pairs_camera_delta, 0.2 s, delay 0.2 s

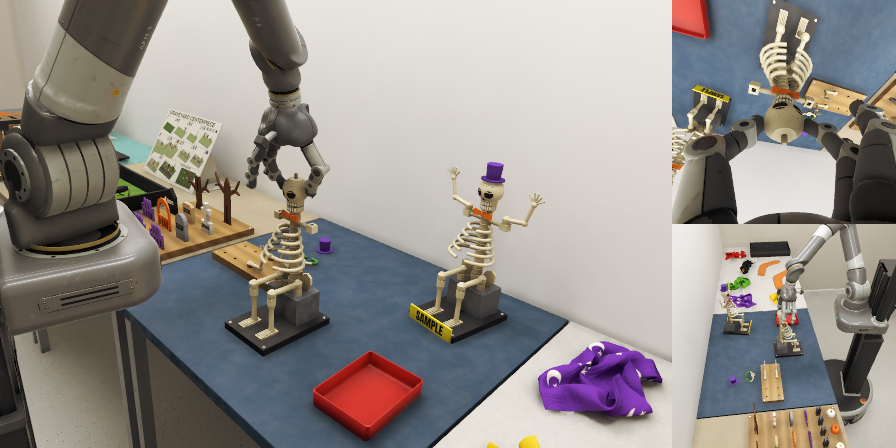R -84 -85 1040, 6 81 59, -86 -26 44, 48, tips 0 -37 175, 30 94 176, 0 34 177, -30 94 177. Base. Camera 636, 5 -93 -37

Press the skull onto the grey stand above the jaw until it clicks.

position x=+0 y=-1 z=-2 rotation rx=-0.6 ry=+0.3 rz=-0.8 grip=+8 thumb thumb_x=+0 thumb_y=-5 thumb_z=+0 index index_x=+0 index_y=+1 index_z=+0 middle middle_x=+0 middle_y=+4 middle_z=+0 ring ring_x=+0 ring_y=+1 ring_z=+0 | base forward=+0 left=+0 turn_left=+0.0
